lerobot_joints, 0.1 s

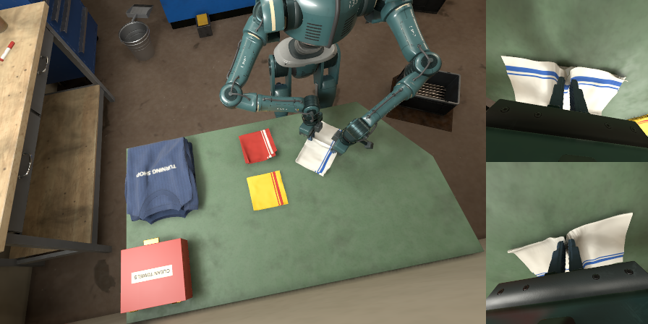R joints 62 38 -88 114 57 -75 35, 391 -88 839, 14 14 -98, -69 73 0, 8. L joints 77 10 -99 72 91 -73 -75, 472 -9 843, -12 -11 -99, 69 -72 0, 12. Torso joints 423. Base. Camera 875 -401 1843, -39 -1 -92, 17 98 -8
{"right_j1.pos": 62.0, "right_j2.pos": 37.9, "right_j3.pos": -88.3, "right_j4.pos": 114.1, "right_j5.pos": 57.1, "right_j6.pos": -75.4, "right_j7.pos": 34.9, "right_grip.pos": 7, "left_j1.pos": 77.1, "left_j2.pos": 10.3, "left_j3.pos": -98.8, "left_j4.pos": 71.8, "left_j5.pos": 90.6, "left_j6.pos": -73.3, "left_j7.pos": -75.0, "left_grip.pos": 11, "t1.pos": 422.7, "forward.pos": 0.0, "left.pos": 0.0, "turn_left.pos": 0.0}

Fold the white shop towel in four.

{"right_j1.pos": 61.3, "right_j2.pos": 37.7, "right_j3.pos": -88.7, "right_j4.pos": 113.4, "right_j5.pos": 56.3, "right_j6.pos": -74.7, "right_j7.pos": 34.7, "right_grip.pos": 5, "left_j1.pos": 76.9, "left_j2.pos": 10.1, "left_j3.pos": -99.2, "left_j4.pos": 71.9, "left_j5.pos": 89.7, "left_j6.pos": -72.8, "left_j7.pos": -73.9, "left_grip.pos": 35, "t1.pos": 422.7, "forward.pos": 0.0, "left.pos": -0.1, "turn_left.pos": 0.0}
